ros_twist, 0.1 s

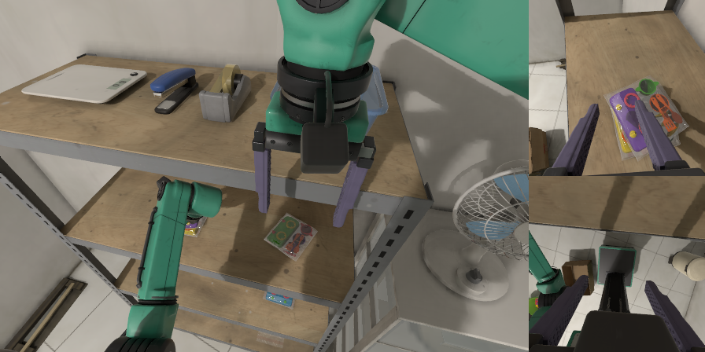R 330 22 418, 0 0 -100, 0 -100 0, 80. L 488 379 88, 20 66 -72, 98 -15 13, 50. Camera 134 20 656, 70 17 -69, 24 -97 0

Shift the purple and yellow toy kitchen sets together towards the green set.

right_twist: {linear: {x: 0.000, y: 0.000, z: 0.000}, angular: {x: 0.00, y: 0.00, z: 0.00}}
right_gripper: {position: 0.080}
left_twist: {linear: {x: 0.091, y: -0.110, z: 0.003}, angular: {x: 0.22, y: 0.30, z: -0.67}}
left_gripper: {position: 0.050}
